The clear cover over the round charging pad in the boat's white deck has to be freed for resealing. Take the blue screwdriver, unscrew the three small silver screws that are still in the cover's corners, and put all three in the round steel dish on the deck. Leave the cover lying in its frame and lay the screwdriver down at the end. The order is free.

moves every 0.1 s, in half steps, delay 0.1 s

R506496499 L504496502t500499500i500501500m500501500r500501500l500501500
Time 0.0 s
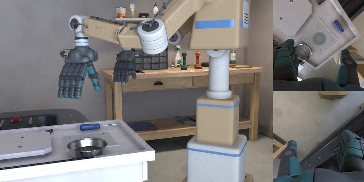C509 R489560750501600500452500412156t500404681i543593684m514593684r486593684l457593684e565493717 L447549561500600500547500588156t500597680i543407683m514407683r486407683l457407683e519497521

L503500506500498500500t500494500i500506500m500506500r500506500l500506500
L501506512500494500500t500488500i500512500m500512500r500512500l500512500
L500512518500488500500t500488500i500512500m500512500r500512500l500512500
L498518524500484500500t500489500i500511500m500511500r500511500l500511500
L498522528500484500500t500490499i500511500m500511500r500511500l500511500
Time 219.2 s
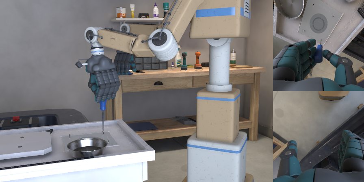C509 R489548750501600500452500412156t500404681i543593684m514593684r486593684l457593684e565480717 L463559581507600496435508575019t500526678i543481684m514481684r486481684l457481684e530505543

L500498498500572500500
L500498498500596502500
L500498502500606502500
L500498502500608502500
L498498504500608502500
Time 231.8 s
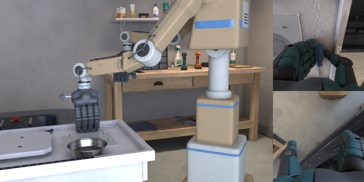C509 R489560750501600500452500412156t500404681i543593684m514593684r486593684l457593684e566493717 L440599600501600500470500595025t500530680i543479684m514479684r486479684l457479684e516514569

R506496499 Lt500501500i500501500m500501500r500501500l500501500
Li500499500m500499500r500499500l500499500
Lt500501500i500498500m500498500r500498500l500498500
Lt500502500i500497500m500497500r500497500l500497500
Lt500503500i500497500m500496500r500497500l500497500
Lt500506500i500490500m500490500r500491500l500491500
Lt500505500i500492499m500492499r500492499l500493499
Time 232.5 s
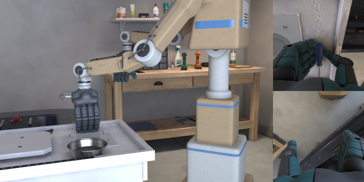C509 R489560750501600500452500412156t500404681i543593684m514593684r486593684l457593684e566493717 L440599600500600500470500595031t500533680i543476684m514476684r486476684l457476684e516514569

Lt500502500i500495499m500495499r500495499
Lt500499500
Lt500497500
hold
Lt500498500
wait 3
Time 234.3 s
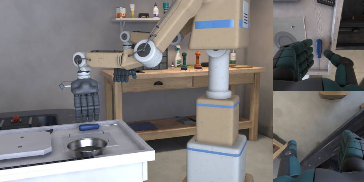C509 R489560750501600500452500412156t500404681i543593684m514593684r486593684l457593684e566493717 L441587600500600500470500595034t500527680i543468684m514468684r486468684l457468684e517514566

Lt500481495
Lt500482494
Lt500483495
Lt500484495
hold
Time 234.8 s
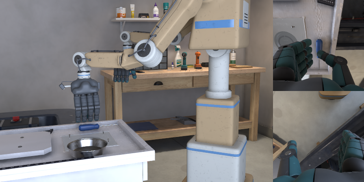C509 R489560750501600500452500412156t500404681i543593684m514593684r486593684l457593684e566493717 L441587600500600500470500595012t500504674i543466684m514466684r486466684l457466684e517514566

hold
hold
L512492497498524500500
L521490492496550500500
L529488487494570501500
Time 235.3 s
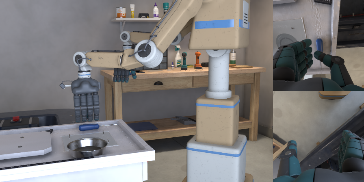C509 R489560750501600500452500412156t500404681i543593684m514593684r486593684l457593684e566493717 L442586599500600498488502599005t500497672i543466684m514466684r486466684l457466684e519515565

L535488483492586501500
L534488479492592503500
L532488477492592503500
L530488475492590505500
L530490475494592505500
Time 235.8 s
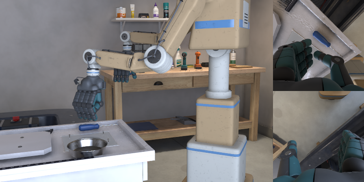C509 R489560750501600500452500412156t500404681i543593684m514593684r486593684l457593684e566493717 L451583593492599493567511573005t500497672i543466684m514466684r486466684l457466684e530522559

L530496471495592507500
L527500469497592508500
L525504468499592508500
L521506468499590508500
L521506470501590510500
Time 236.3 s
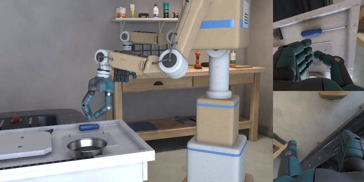C509 R489560750501600500452500412156t500404681i543593684m514593684r486593684l457593684e565493717 L457584586482598500598518502005t500497672i543466684m514466684r486466684l457466684e540524547

L521508470505588512500
L525522470510574519500
L528540471517556529500
L528550475521532530500
L526548482518514524500
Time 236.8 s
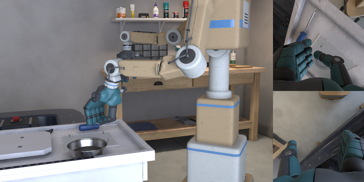C509 R489560750501600500452500412156t500404681i543593684m514593684r486593684l457593684e565493717 L463593578469591526571541442005t500497671i543466684m514466684r486466684l457466684e559521525

L515530491511504515500
hold
L502498502
hold
hold
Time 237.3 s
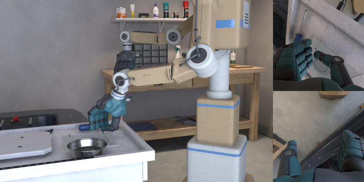C509 R489560750501600500452500412156t500404681i543593684m514593684r486593684l457593684e565493717 L465597577463588531567548443005t500497672i543466684m514466684r486466684l457466684e564521524

hold
hold
L498500502
L497502506
L497504506
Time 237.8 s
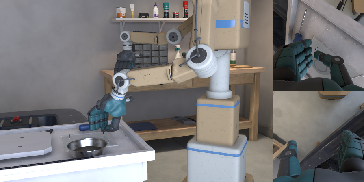C509 R489560750501600500452500412156t500404681i543593684m514593684r486593684l457593684e565493717 L464598577463588531567548443005t500497672i543466684m514466684r486466684l457466684e563521524

R504496500 L500504504
L502496500
Lt500501500
Lt500502500
Lt500501500
hold
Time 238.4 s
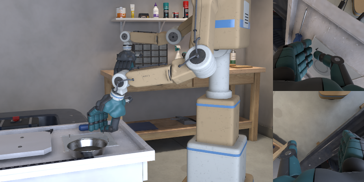C509 R489560750501600500452500412156t500404681i543593684m514593684r486593684l457593684e565493717 L464598578463588531567548443005t500497671i543466684m514466684r486466684l457466684e563521525

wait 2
L504494502
hold
L506494499
L508494499
hold
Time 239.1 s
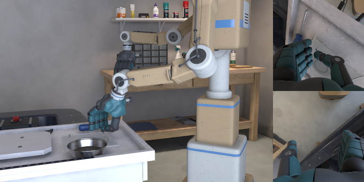C509 R489560750501600500452500412156t500404681i543593684m514593684r486593684l457593684e565493717 L465598578463588531567548443005t500497671i543466684m514466684r486466684l457466684e563521525

L504496500
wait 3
L502498502
L504500500
L504504500
L504506500
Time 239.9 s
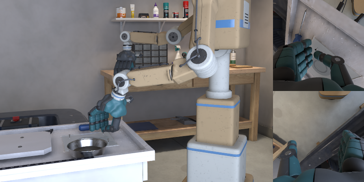C509 R489560750501600500452500412156t500404681i543593684m514593684r486593684l457593684e565493717 L465598577463588531567548443005t500497671i543466684m514466684r486466684l457466684e564521525

L500504502
L500504502
L500506502
L502506502
L502504502
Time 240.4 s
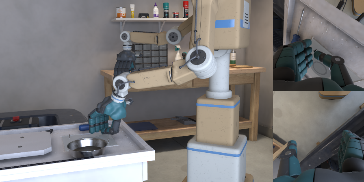C509 R489560750501600500452500412156t500404681i543593684m514593684r486593684l457593684e565493717 L465601578463588531567548443005t500497671i543466684m514466684r486466684l457466684e564522526

L502504502
L502504502
L502496500t500500501
hold
Lt500501502
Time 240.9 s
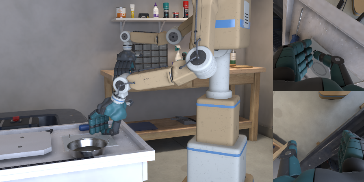C509 R489560750501600500452500412156t500404681i543593684m514593684r486593684l457593684e565493717 L465601578463588531567548443005t500496671i543466684m514466684r486466684l457466684e563522527

L502496502t500501501
Lt500502501
Lt500502501
hold
L502496502t500502500
hold
L499496506500498500500t500501499
L497496508500496500500
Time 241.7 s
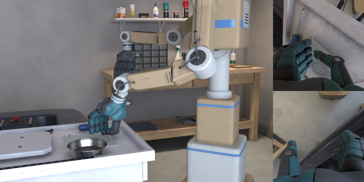C509 R489560750501600500452500412156t500404681i543593684m514593684r486593684l457593684e565493717 L464601578463588531567548443006t500498671i543466684m514466684r486466684l457466684e563522527

L499496508500494500500t500499499
L501496506500494500500t500498500
hold
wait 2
Li500502501m500502501r500502501l500502501
Lt500498501
